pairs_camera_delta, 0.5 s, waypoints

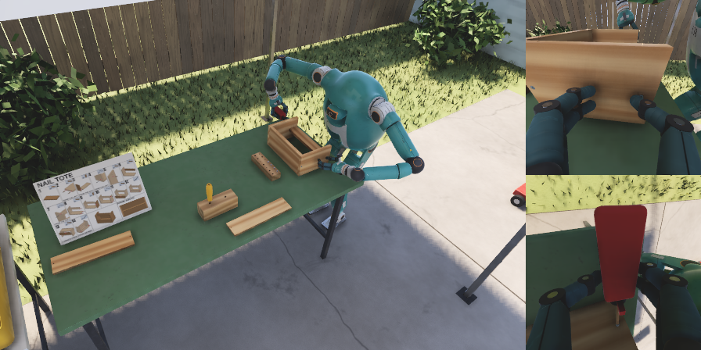R 117 -389 2314, 32 68 66, 82 -55 17, 34, tips 0 -22 142, 12 30 148, -12 30 148. L 345 -84 2000, -62 -35 70, 78 -36 51, 48, tips 0 32 145, 12 -33 146, -12 -33 146. Base. Camera 1359, 5 -73 -68

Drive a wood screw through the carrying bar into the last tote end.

R: position x=+8 y=+6 z=-8 rotation rx=-0.6 ry=+1.3 rz=-1.2 grip=-15 thumb thumb_x=+0 thumb_y=+35 thumb_z=-19 index index_x=+0 index_y=-36 index_z=-15 middle middle_x=+0 middle_y=-38 middle_z=-16 | L: position x=-6 y=-8 z=+8 rotation rx=+0.6 ry=-1.2 rz=-0.9 grip=+12 thumb thumb_x=+0 thumb_y=+12 thumb_z=+3 index index_x=+0 index_y=-1 index_z=+0 middle middle_x=+0 middle_y=+0 middle_z=+0 | base forward=+0 left=+0 turn_left=+0.0
